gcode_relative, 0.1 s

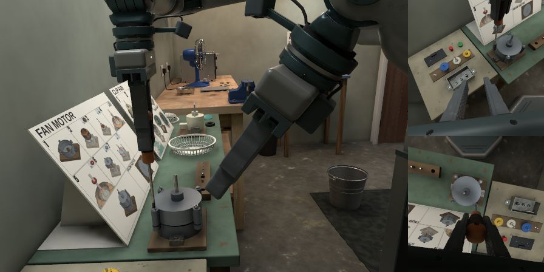R 620 19 230, 0 0 -100, 15 99 0, 32. L 519 221 230, 45 -36 -82, -62 -78 0, 35. Base. Camera 603 570 403, -16 -94 -30, -98 18 -5

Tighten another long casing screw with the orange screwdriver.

T1 G91 G1 X0.0 Y0.0 Z0.0 A-0.1 B0.0 C-12.2 S22.1
